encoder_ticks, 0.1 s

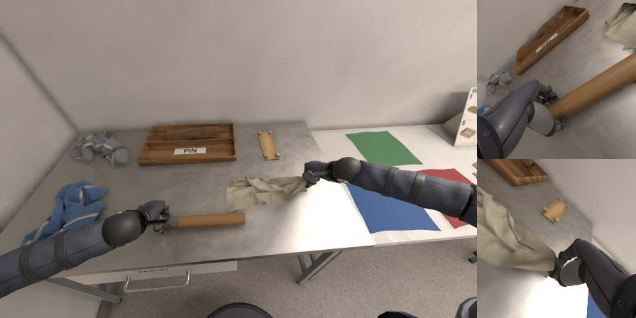R joints 59 67 -83 107 41 -46 55, 532 -315 903, 0 0 -100, 100 7 0, 0, tips 17 38 125, 21 52 126, 8 48 126, -13 47 122, -28 49 109. L joints 38 60 -71 128 19 -70 75, 430 212 889, -1 -1 -100, -100 0 1, 35, tips 15 -21 125, 21 -71 125, 4 -71 126, -13 -71 122, -27 -65 109. Torso joints 769. Base. Head -6 46. Camera 131 -8 1481, 69 -7 -72, -10 -100 0
2721,2812,1099,3269,2509,1521,2670,0,17,38,125,21,52,126,8,48,126,-13,47,122,-28,49,109,2482,2735,1236,3506,2264,1254,2896,35,15,-21,125,21,-71,125,4,-71,126,-13,-71,122,-27,-65,109,769,0,0,2048,1983,2570

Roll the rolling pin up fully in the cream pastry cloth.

2720,2812,1099,3269,2509,1521,2670,1,19,69,110,19,33,118,5,39,121,-13,47,122,-28,49,109,2478,2730,1232,3505,2252,1249,2896,21,17,-53,114,20,-53,120,5,-60,122,-12,-66,121,-27,-65,109,769,0,0,2048,1983,2572
